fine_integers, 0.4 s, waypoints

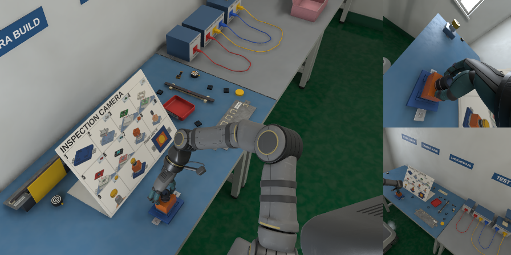R 439 -128 76, 1 -1 -100, 33 94 0, 42, tips 13 12 105, 17 67 105, 3 67 105. Base. Camera 51 354 1092, 34 -57 -75, -86 -51 0
43924,-12769,7623,5278,30892,-72,4222,1278,1190,10456,1737,6671,10502,310,6673,10504,0,0,0

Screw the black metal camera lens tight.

43748,-12852,7586,410,31466,-27,4215,1263,1171,10458,1723,6672,10532,311,6704,10481,-2,3,0
